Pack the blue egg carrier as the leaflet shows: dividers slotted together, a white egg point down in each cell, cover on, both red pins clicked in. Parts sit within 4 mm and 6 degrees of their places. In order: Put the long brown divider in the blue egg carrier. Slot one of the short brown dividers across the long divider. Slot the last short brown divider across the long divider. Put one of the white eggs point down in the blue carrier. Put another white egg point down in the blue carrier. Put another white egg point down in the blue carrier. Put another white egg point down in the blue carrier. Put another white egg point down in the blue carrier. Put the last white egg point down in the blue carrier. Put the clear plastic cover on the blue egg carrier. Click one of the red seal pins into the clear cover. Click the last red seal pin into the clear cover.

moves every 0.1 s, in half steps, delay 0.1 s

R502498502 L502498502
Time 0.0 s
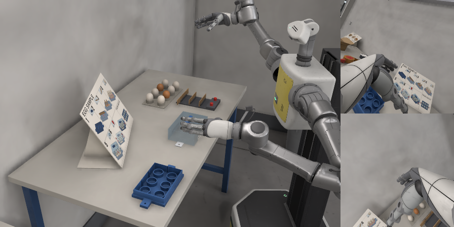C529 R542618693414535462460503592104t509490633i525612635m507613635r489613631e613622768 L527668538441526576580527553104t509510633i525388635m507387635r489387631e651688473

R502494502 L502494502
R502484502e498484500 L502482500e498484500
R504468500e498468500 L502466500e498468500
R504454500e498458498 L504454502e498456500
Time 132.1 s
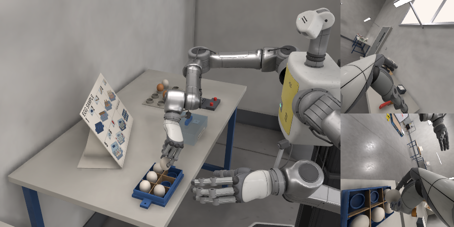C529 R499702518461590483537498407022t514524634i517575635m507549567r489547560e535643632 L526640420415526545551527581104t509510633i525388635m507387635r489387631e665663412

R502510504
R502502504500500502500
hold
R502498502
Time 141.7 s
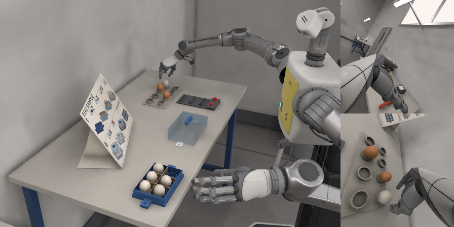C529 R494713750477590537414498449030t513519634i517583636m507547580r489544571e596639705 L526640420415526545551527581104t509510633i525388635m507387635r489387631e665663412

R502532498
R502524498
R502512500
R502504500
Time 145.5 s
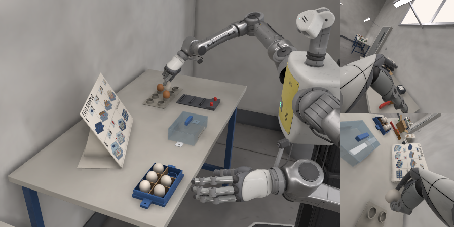C529 R498691677462590522448499415021t514525634i517576635m507548568r489546560e610620707 L526640420415526545551527581104t509510633i525388635m507387635r489387631e665663412

R509498391498478500500t500514497
R509498391498478500500t500514497
R509498393500480500500t500514497
R509498391500480500500t500514497
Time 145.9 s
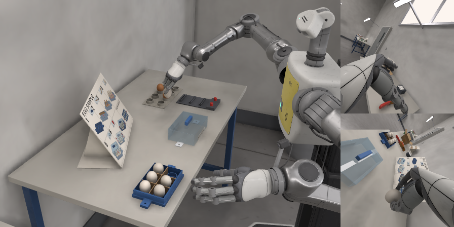C529 R499691656460590517459499409021t514525634i517576635m507548568r489546560e603622706 L526640420415526545551527581104t509510633i525388635m507387635r489387631e665663412

R509500391498478500500t500514497e446516482
R507500393498478500500t500514497e444516481
R507498393498480500500t500514497e442516477
R509498393498480500500t500514497
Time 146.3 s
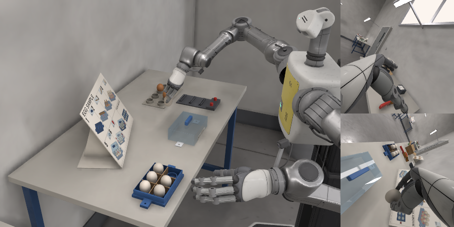C529 R500691630458590510476499403021t514525634i517576635m507548568r489546560e592625703 L526640420415526545551527581104t509510633i525388635m507387635r489387631e665663412

R509498393500478502500t500514497
R509498393500478502500t500514497
R507498393498480500500t500514497
R507498393498480500500t500514497
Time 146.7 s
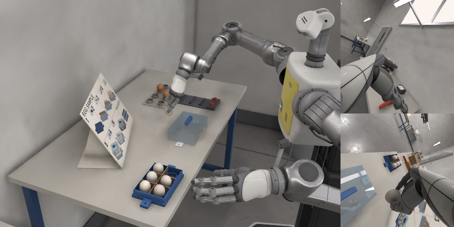C529 R501691606456590503491499400021t514525634i517576635m507548568r489546560e579630696 L526640420415526545551527581104t509510633i525388635m507387635r489387631e665663411

R509498393500480500500t500514497
R509496393498480500500t500514497
R507496393498480500500t500514497
R507498395498478500500t500514497e432504431
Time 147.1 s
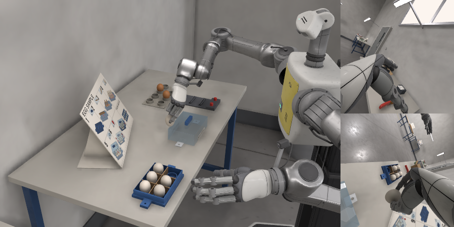C529 R503691583457590497505499400021t514525634i517576635m507548568r489546560e564634685 L526640420415526545551527581104t509510633i525388635m507387635r489387631e665663411

R509498395500478500500t500514497
R509500395500480500500t500514497
R509504395498480500500t500514497
R507508395498480502500t500514497
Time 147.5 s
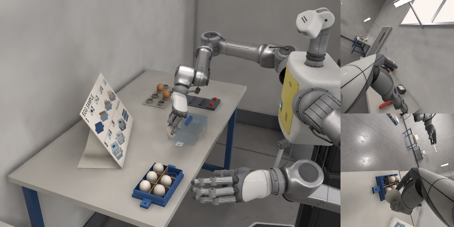C529 R504692559459590490521499402021t514525634i517576635m507548568r489546560e550635669 L526640420415526545551527581104t509510633i525388635m507387635r489387631e665663412

R508522401498480502500t500514497
R508536409498482500500t500514497
R507548435498486500500t500514497
R505554461498492502500t500514497
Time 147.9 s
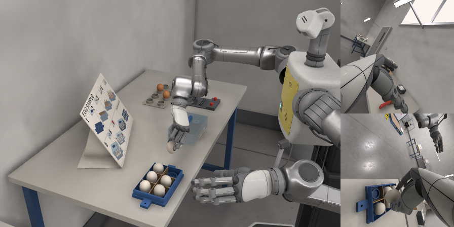C529 R505696537461590484535498406021t514525634i517576635m507548568r489546560e540640651 L526640420415526545551527581104t509510633i525388635m507387635r489387631e665663412

R503542486498496502500t500514497
R504524500t500514497
R500510504t500514497
Rt500514497
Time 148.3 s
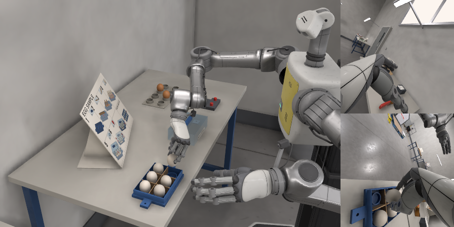C529 R505706531461590482539498408021t514525634i517576635m507548568r489546560e539646646 L526640420415526545551527581104t509510633i525388635m507387635r489387631e665663412

R502498502t500514497
Rt500514497
Rt500514497
Rt500514497
Rt500514497
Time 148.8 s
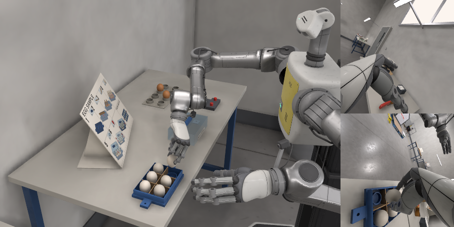C529 R505706531461590482539498408021t514525634i517576635m507548568r489546560e539647646 L526640420415526545551527581104t509510633i525388635m507387635r489387631e665663412

Rt500514497
Rt500514497
Rt501514497
R502498504t501514497
Rt501514497
R504500504t500514497
Rt501514497
Rt501514497
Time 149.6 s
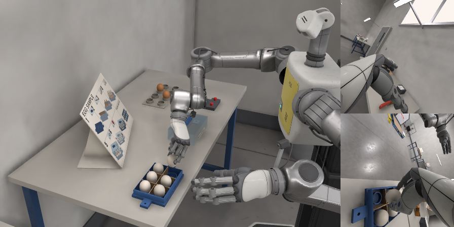C529 R505706532461590482538498408021t514525634i517576635m507548568r489546560e539647646 L526640420415526545551527581104t509510633i525388635m507387635r489387631e665663412

Rt501514497
R502508502t501514497
R500524502498500500500t501514497
R500540502t501514497e504526498
R502546502498500500500t501514497e503530494
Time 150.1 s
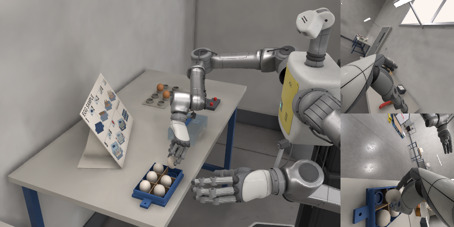C529 R505709532461590481538498408021t514525634i517576635m507548568r489546560e539649646 L526640420415526545551527581104t509510633i525388635m507387635r489387631e665663412

R502546502t501514497e503532492
R502540502t501514497e503528494
R502528502498500502500t501514497e504520498
R502518502t501514497
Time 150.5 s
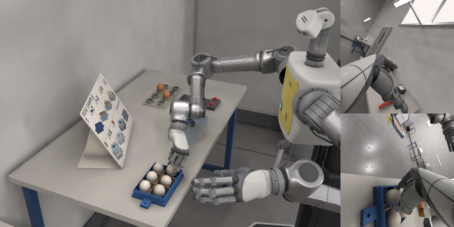C529 R505719532461590481538497408021t514525634i517576635m507548568r489546560e540655645 L526640420415526545551527581104t509510633i525388635m507387635r489387631e665663412

R502508502t501514497
Rt501514497
R504500502t501514497
Rt501514497
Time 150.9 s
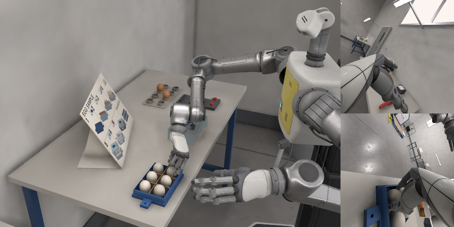C529 R505721532460590480538497408021t514525634i517576635m507548568r489546560e541657645 L526640420415526545551527581104t509510633i525388635m507387635r489387631e665663412

Rt501514497
Rt500507499i500493499
Rt500499500i500499500
Ri500501500
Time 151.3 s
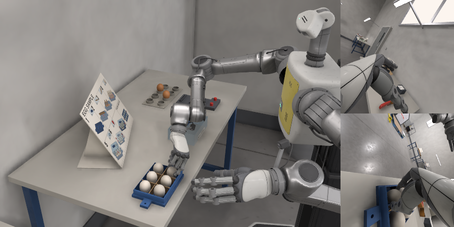C529 R505721532460590480538497408022t514524634i516576635m507548568r489546560e541657645 L526640420415526545551527581104t509510633i525388635m507387635r489387631e665663412

hold
Rt500499500i500501500
hold
Rt500497500i501503500
